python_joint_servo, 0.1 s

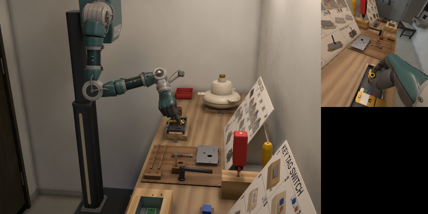R joints -6 12 -11 111 -32 -90 109, 448 -264 72, 43 -1 -90, -1 -100 1, 4, tips 15 34 124, 15 61 126, 7 45 62, -10 43 56, -22 42 51. Torso joints 890. Base. Camera 611 -1783 693, -15 93 -35, 99 15 -2
arm.servo_j([-0.105, 0.216, -0.195, 1.942, -0.551, -1.565, 1.904])
arm.gripper.move(0.004)
arm.move_thumb(0.015, 0.034, 0.124)
arm.move_index(0.015, 0.061, 0.126)
arm.move_middle(0.007, 0.045, 0.062)
arm.move_ring(-0.010, 0.043, 0.056)
arm.move_little(-0.022, 0.042, 0.051)
torso.move(0.890)
base.move(0.000, 0.000, 0.000)

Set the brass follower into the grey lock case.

arm.servo_j([-0.104, 0.237, -0.229, 1.925, -0.540, -1.565, 1.947])
arm.gripper.move(0.000)
arm.move_thumb(0.016, 0.041, 0.122)
arm.move_index(0.016, 0.054, 0.123)
arm.move_middle(0.007, 0.045, 0.064)
arm.move_ring(-0.011, 0.042, 0.056)
arm.move_little(-0.022, 0.041, 0.051)
